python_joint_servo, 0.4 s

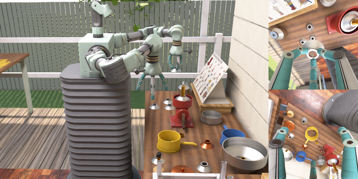R joints 111 72 -90 131 -116 125 107, 338 -332 351, 0 0 -100, 0 100 0, 142, tips 0 -82 147, 71 41 147, -71 41 147. L joints 96 39 -85 98 -126 121 -60, 512 202 315, 0 0 -100, 20 -98 0, 28, tips 0 21 146, 20 -12 147, -20 -11 147. Torso joints 376. Base. Camera 301 -1629 861, -4 93 -36, 100 4 -1
right.servo_j([1.933, 1.250, -1.577, 2.283, -2.028, 2.174, 1.870])
right.gripper.move(0.142)
right.move_thumb(0.000, -0.082, 0.147)
right.move_index(0.071, 0.041, 0.147)
right.move_middle(-0.071, 0.041, 0.147)
left.servo_j([1.673, 0.682, -1.489, 1.708, -2.199, 2.107, -1.053])
left.gripper.move(0.028)
left.move_thumb(0.000, 0.021, 0.146)
left.move_index(0.020, -0.012, 0.147)
left.move_middle(-0.020, -0.011, 0.147)
torso.move(0.376)
base.move(0.000, 0.000, 0.000)

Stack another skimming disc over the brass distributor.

right.servo_j([1.936, 1.251, -1.576, 2.282, -2.026, 2.177, 1.868])
left.servo_j([1.687, 0.387, -1.461, 1.540, -2.211, 2.138, -0.941])
left.gripper.move(0.014)
left.move_thumb(0.000, 0.007, 0.139)
left.move_index(0.000, 0.001, 0.136)
left.move_middle(0.001, -0.001, 0.136)
torso.move(0.375)
